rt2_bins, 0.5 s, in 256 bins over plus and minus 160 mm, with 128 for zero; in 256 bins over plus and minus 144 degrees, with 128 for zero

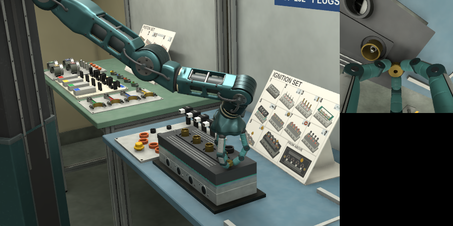R 556 81 123, 0 0 -100, 77 -64 0, 20, tips 0 -19 151, 15 8 151, -17 10 151. Base. Camera 910 -1139 715, -38 87 -33, 92 38 -6

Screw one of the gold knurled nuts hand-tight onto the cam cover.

0 128 128 128 128 128 76 246 128 131 127 125 127 127 130 127 127 128 128 128
